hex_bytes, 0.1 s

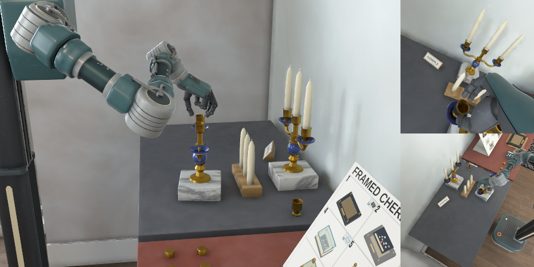R -3 436 1395, 3 98 19, 100 -2 -3, 35, tips 15 20 124, 24 70 126, 6 70 125, -10 42 56, -22 42 51. Base. Camera 671, 0 34 94, 100 1 0

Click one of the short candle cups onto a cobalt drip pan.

8047FE7D881573C7F09B48008008008008008008008008008017FA813800800800800800800
